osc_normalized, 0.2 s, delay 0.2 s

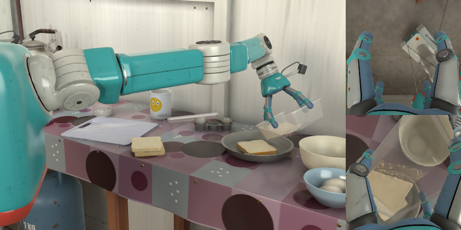R 288 -842 123, -38 -34 -86, -42 89 -17, 110, tips 0 -67 124, 89 0 113, 0 56 125, -92 0 111. L 418 -33 229, 0 0 -100, 0 -100 0, 126, tips 0 73 123, 73 0 123, 0 -73 123, -73 0 123. Camera -739 -350 456, 95 -15 -29, -16 -99 -1

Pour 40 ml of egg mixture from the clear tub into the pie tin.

[0.000, 0.000, 0.000, 0.000, 0.000, 0.000, -0.50, 0.000, 0.000, 0.000, 0.000, 0.000, 0.000, 0.000, 0.000, 0.000, 0.000, 0.000, 0.000, 0.000, 0.000, 0.000, 0.000, 0.000, 0.000, -1.00, 0.000, 0.000, 0.000, 0.000, 0.000, 0.000, 0.000, 0.000, 0.000, 0.000, 0.000, 0.000]
